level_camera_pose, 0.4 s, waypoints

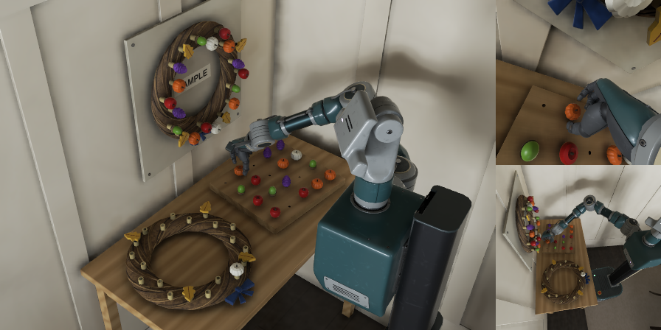R -22 1256 1565, -2 100 1, -51 -2 86, 33, tips 15 14 124, 15 80 125, 6 44 74, -10 40 66, -21 39 59. Base. Camera 1317, 0 62 78, 100 0 0
R495814641498600501449498586033t500500500i500500500m500500500r500500500l500500500 B500500500

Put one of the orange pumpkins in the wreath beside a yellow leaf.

R495817641498600501449498586033i500499500r500501499
